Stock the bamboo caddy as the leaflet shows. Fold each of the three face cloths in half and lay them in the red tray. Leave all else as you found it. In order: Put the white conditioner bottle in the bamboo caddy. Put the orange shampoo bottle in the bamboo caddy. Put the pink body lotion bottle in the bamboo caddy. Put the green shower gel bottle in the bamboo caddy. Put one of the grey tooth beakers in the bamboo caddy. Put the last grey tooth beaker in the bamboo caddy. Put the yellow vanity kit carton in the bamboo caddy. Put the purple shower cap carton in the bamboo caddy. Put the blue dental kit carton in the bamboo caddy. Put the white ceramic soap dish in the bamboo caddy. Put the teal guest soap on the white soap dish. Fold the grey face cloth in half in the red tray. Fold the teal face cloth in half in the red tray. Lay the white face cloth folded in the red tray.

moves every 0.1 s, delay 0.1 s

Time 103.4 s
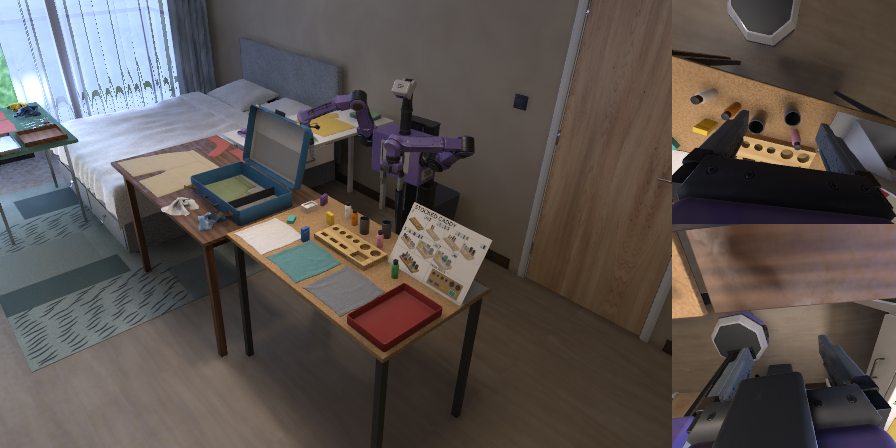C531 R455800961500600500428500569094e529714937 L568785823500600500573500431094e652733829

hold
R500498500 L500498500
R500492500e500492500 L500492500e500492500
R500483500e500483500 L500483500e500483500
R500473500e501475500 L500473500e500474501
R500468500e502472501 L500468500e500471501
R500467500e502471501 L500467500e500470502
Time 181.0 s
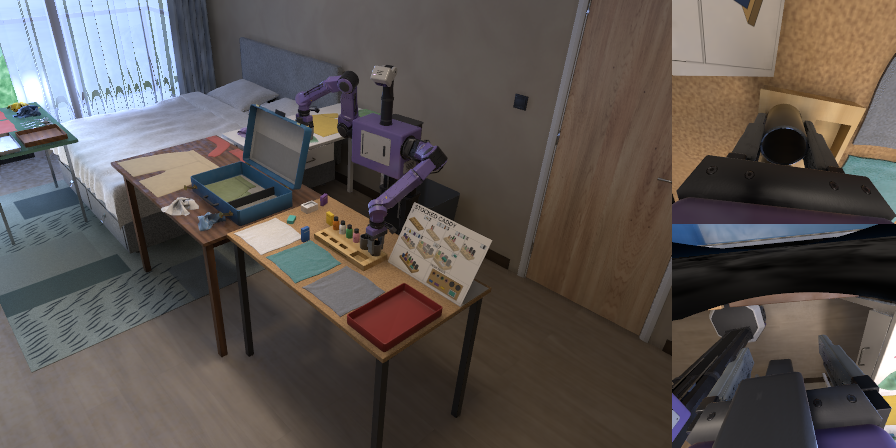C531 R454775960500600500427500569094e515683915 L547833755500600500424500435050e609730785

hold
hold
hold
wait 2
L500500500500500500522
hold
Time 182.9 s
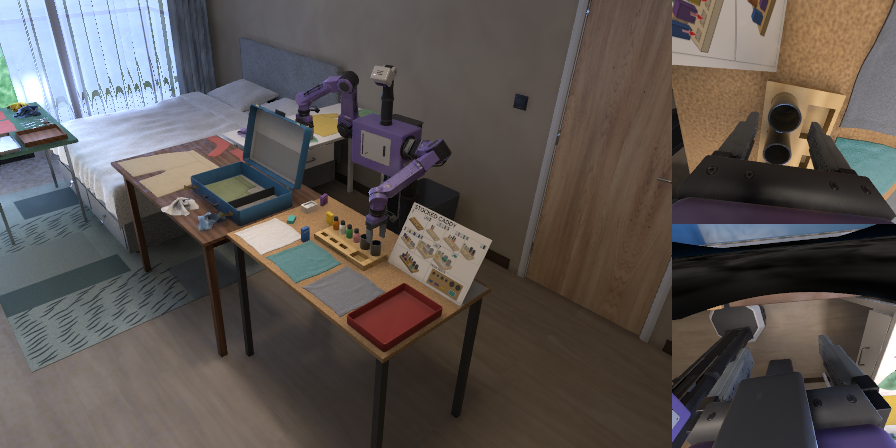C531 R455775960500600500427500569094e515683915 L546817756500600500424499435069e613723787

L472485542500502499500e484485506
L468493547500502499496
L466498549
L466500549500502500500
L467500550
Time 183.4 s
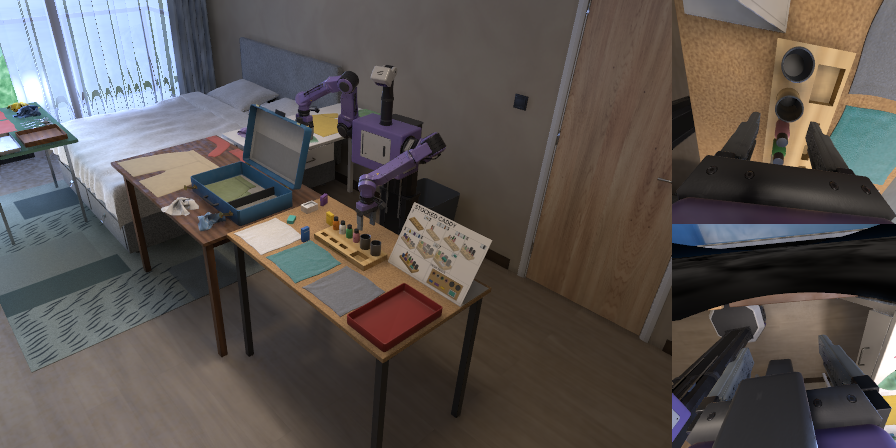C531 R454775960500600500427500569094e515683915 L535811773501600499423500437065e608716790

L467500550501502501496e468491508
L467500550501502500500e467493508
L466500550501502500500
L466500549
L466500549500502501497
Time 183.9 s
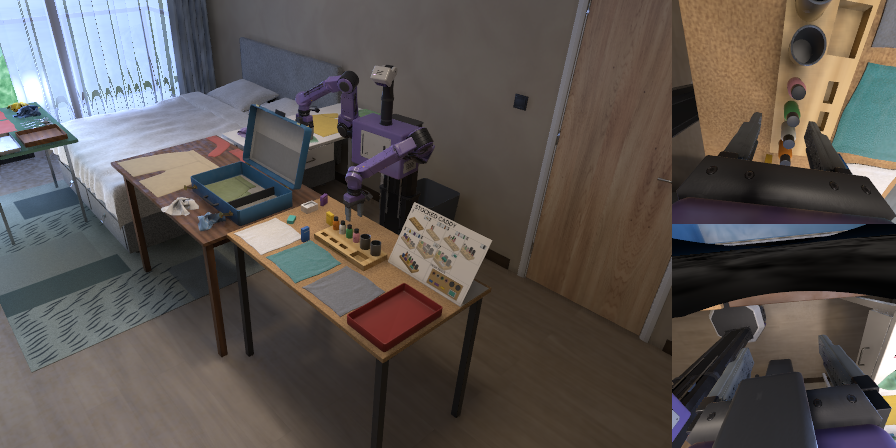C531 R455775960500600500427500569094e515683915 L521811793501600500421500439061e594712794

L467500549500502501497
L467500550500502501496
L467500549501502500500e463500518
L467500549501502500500e463503519
L467501549501502500500e464504520
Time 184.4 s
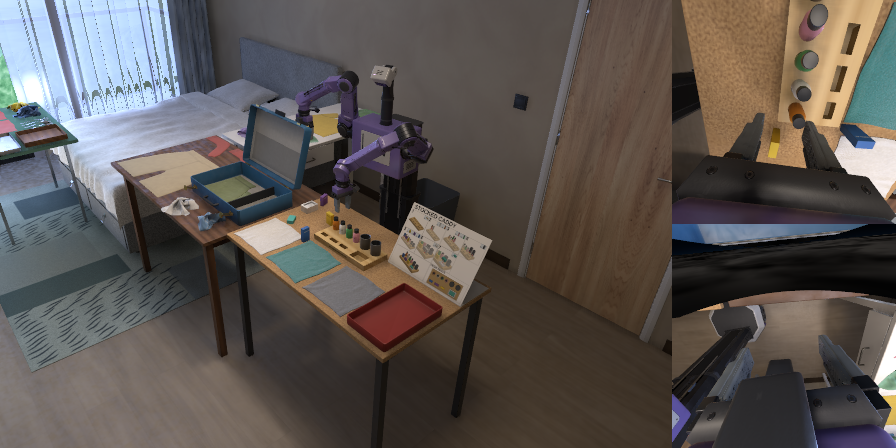C531 R454775960500600500427500569094e515683915 L508811813501600499419500441054e578710801

L467502549500502501496e464505523
L469510546
L473521540500502501500
L482536528
L490547515
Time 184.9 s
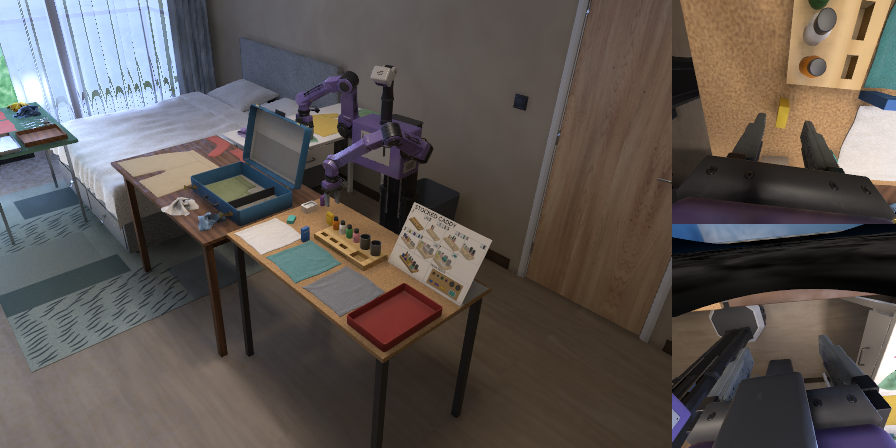C531 R454775960500600500427500569094e515683915 L495815832500600499418500443050e563712810

L497550505
L500546500
L501537499
L500528499
L500517500500500500500
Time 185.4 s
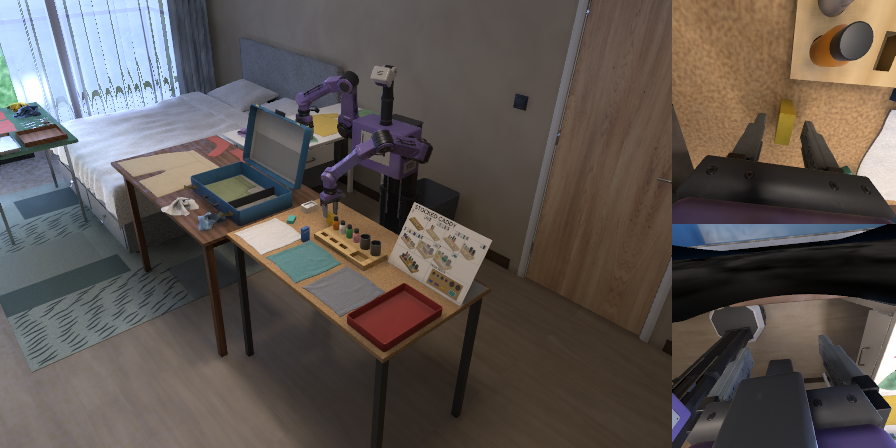C531 R454775960500600500427500569094e515683915 L494833834500600500418500443050e553722813

hold
hold
hold
hold
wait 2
L500500500500500500497
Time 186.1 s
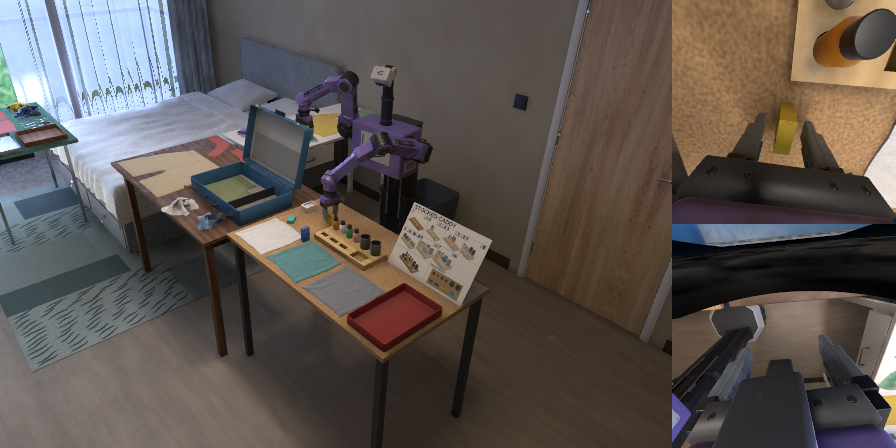C531 R454775960500600500427500569094e515683915 L494836834500600500418500443050e552725813

L500500500500500500496
hold
L500500500500500500497
hold
L500500500500500500497
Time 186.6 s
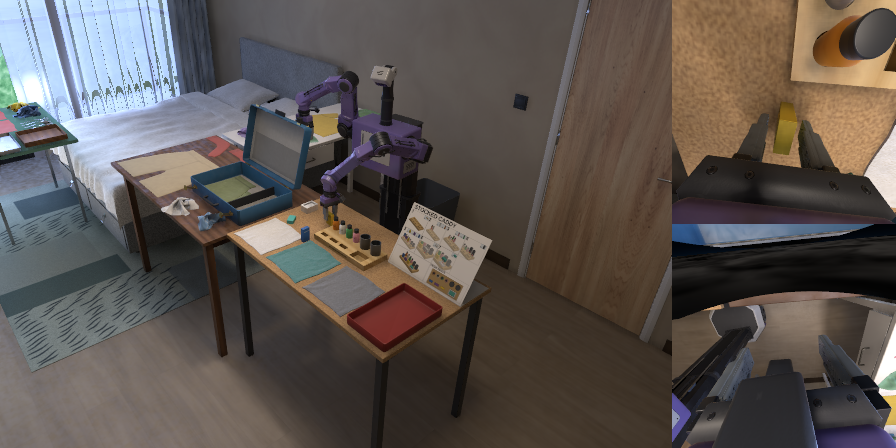C531 R454775960500600500427500569094e515683915 L494836834500600500418500443043e552725813

hold
L500500500500500500497
hold
L500500500500500500497
hold
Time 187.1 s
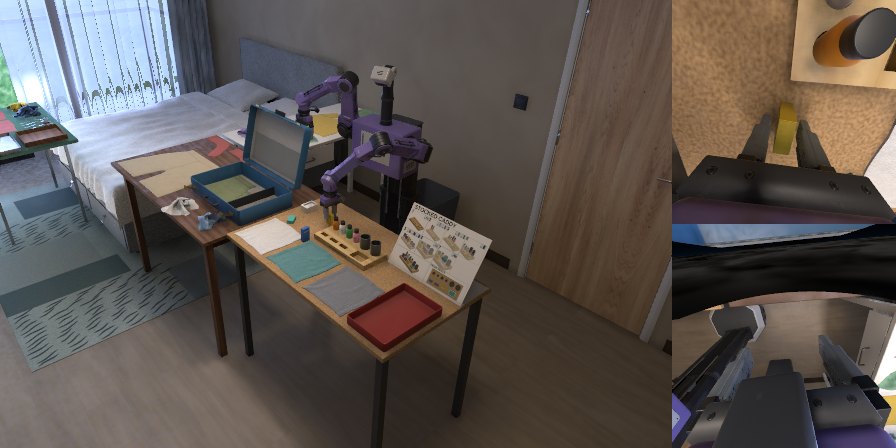C531 R454775960500600500427500569094e515683915 L493836834500600500418500443034e552725814

L500500500500500500497
hold
L500500500500500500497
hold
L501500500500500500497
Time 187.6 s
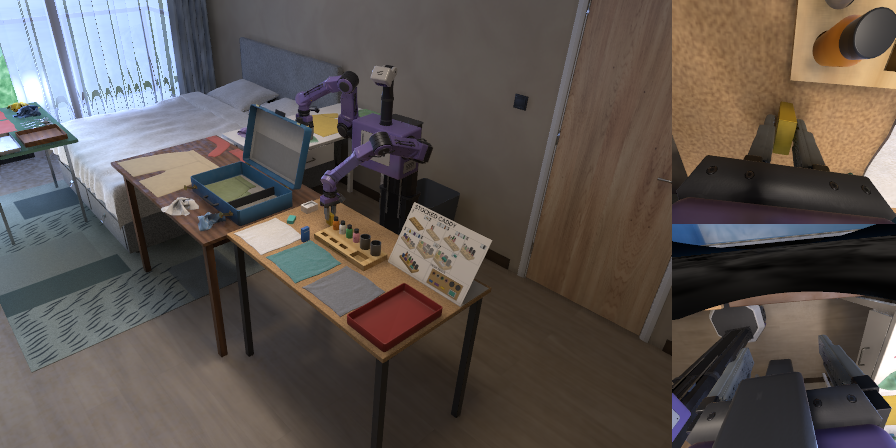C531 R454775960500600500427500569094e515683915 L493836834500600500418500443028e552725814

hold
L500499500500500500497
L500499500
hold
hold
hold
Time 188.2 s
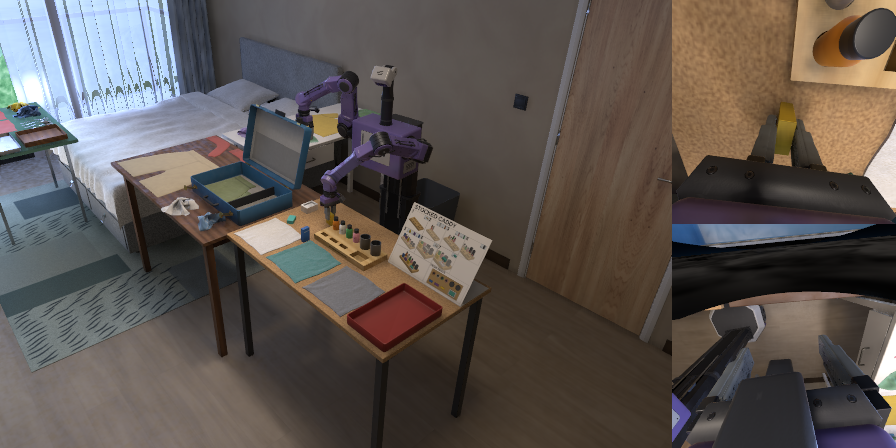C531 R454775960500600500427500569094e515683915 L494836834500600500418500443024e552725814

L500494500e503498497
L500486500e506494496
L500475500
L501467500
L501457500
L500449499
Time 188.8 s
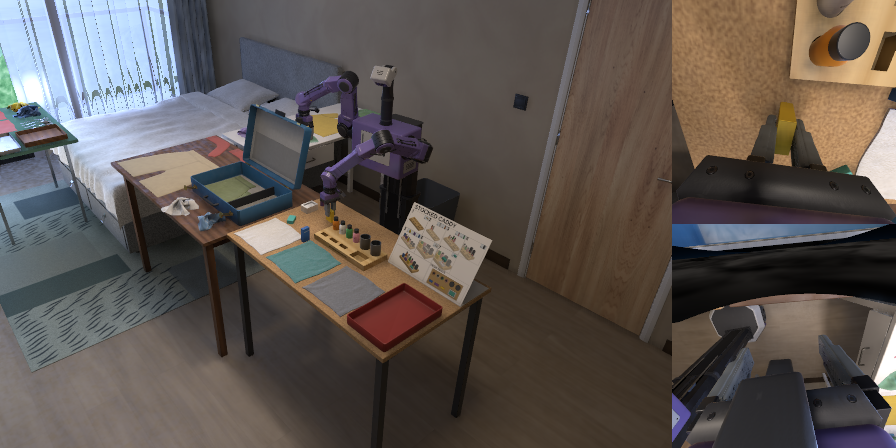C531 R454775960500600500427500569094e515683915 L494830834500600500418500443024e554721813

L501444498
L502445493
L506456480500499500500e526483489
L510470465500498500500
L513484453500497500500
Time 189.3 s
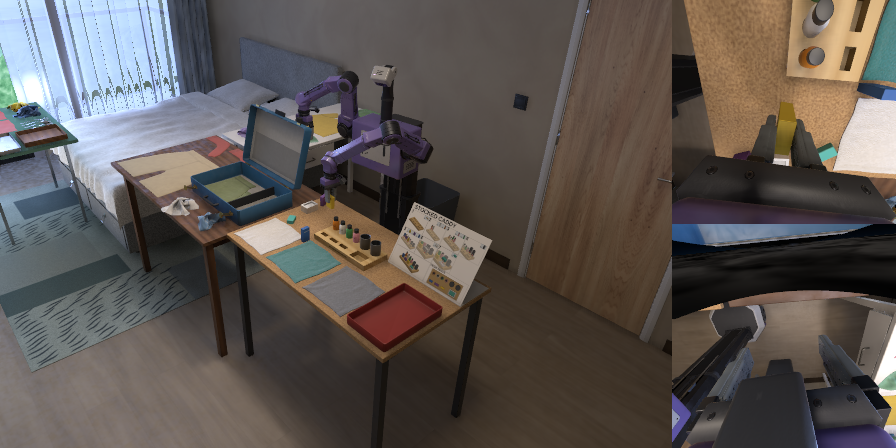C531 R454775960500600500427500569094e515683915 L494809832500600500418500443024e563710812

L514493446
L514498444500497500500
L515500443
L515500444500497500500
L515500444500497500500
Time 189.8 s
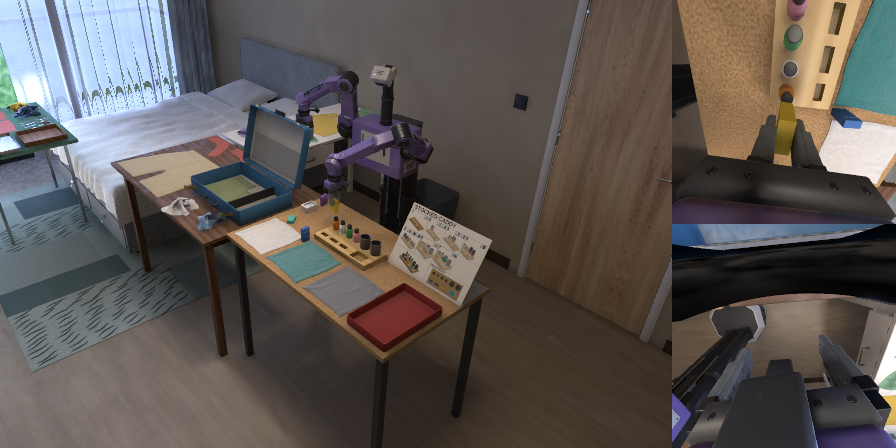C531 R454775960500600500427500569094e515683915 L499805811500600500420500440024e573711803

L515501444500497499500e520512481
L515501444500497499500
L515501443
L515501444500497500500
L514505446
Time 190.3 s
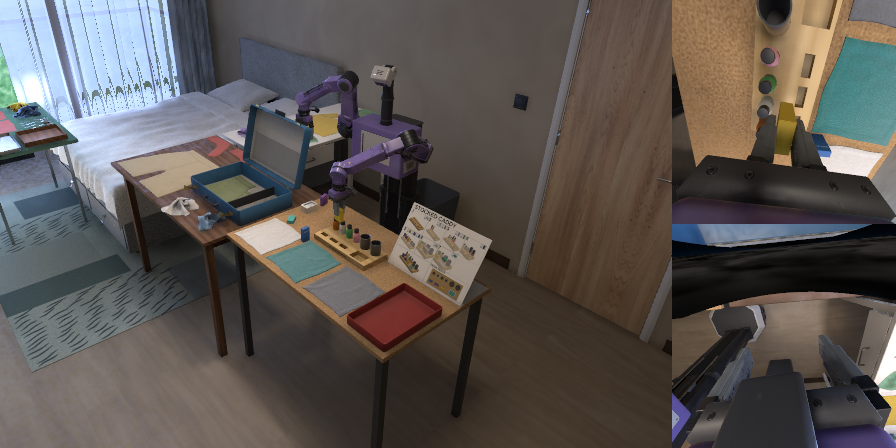C531 R454775960500600500427500569094e515683915 L505805788500600500422500437024e581715796

L514512450499497500500
L510528462499498500500
L506541477e496525490
L503547490
L501544496
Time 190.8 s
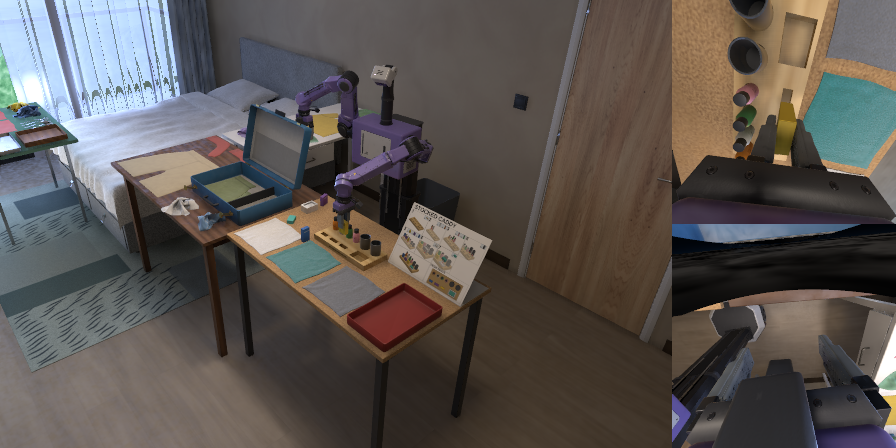C531 R455775960500600500427500569094e515683915 L510812770500600500424500435024e583723791

L500536499
L500527500
L500516500
hold
hold
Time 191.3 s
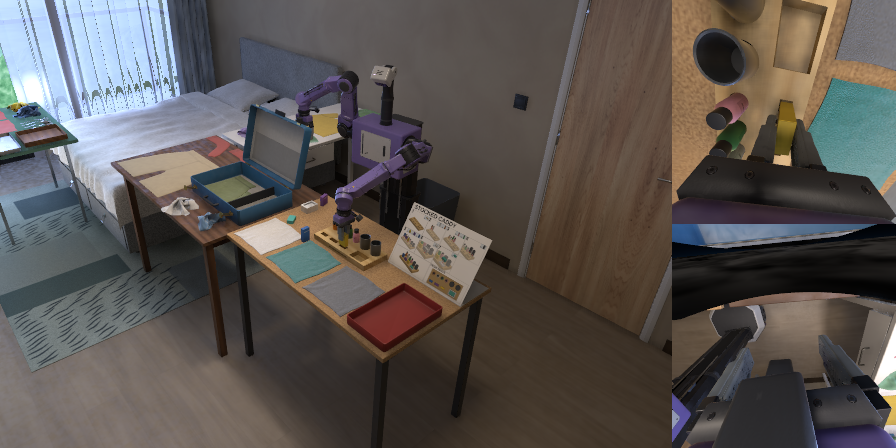C531 R454775960500600500427500569094e515683915 L510827769500600500424500435024e580730789

hold
L500500501
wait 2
L500500500
L499501500
L499503500
L499505501
L500506500
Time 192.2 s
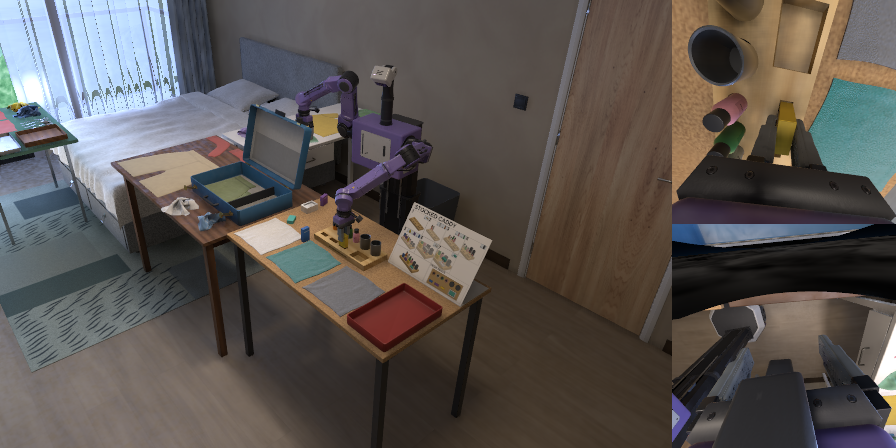C531 R454775960500600500427500569094e515683915 L510828769500600500424500435024e580730789

L500506500
L501506500
L501506500
L500507500
L500507500
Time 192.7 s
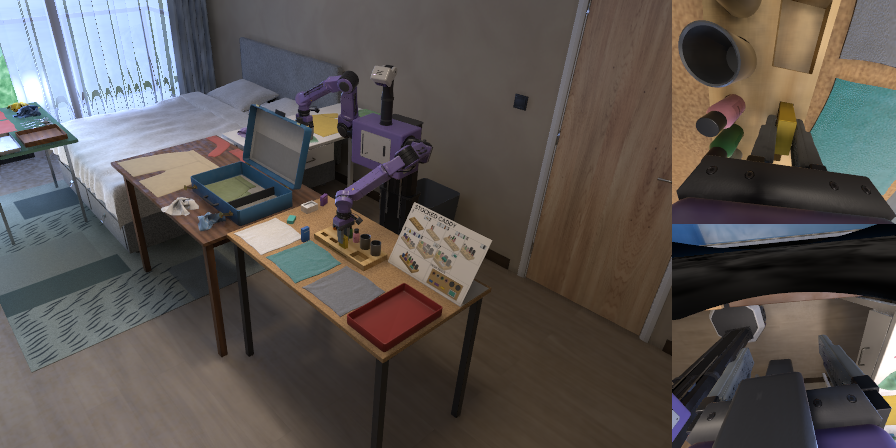C531 R454775960500600500427500569094e515683915 L510830769500600500424500435024e579732789

L500507500
L500506500
L500506500
L500506500
L500506500
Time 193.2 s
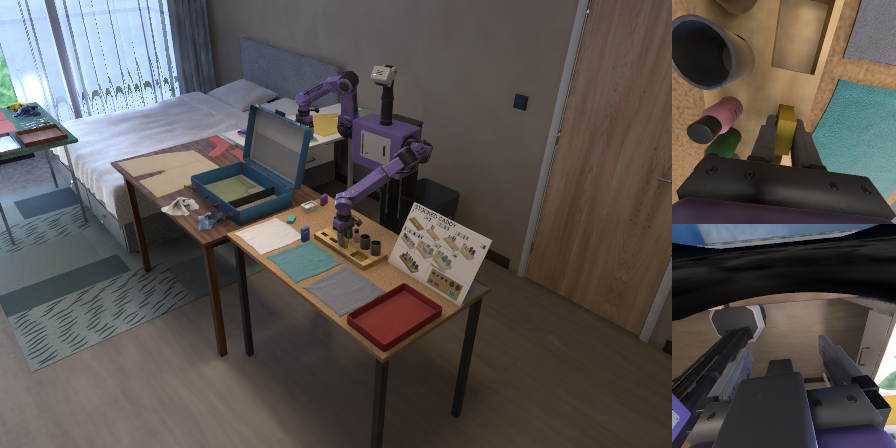C531 R454775960500600500427500569094e515683915 L510833769500600500424500435024e578733789

L500507500
hold
hold
L500500500
hold
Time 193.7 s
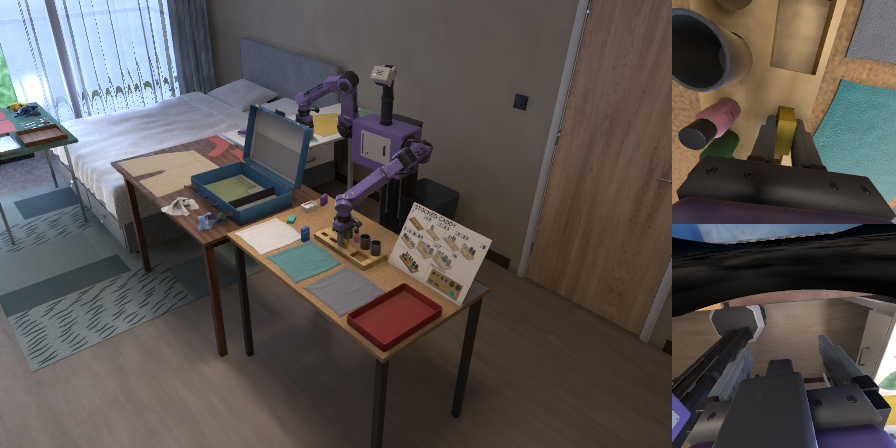C531 R455775960500600500427500569094e515683915 L510835769500600500424500435024e578734789

hold
hold
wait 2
L501500500500500500522
hold
hold
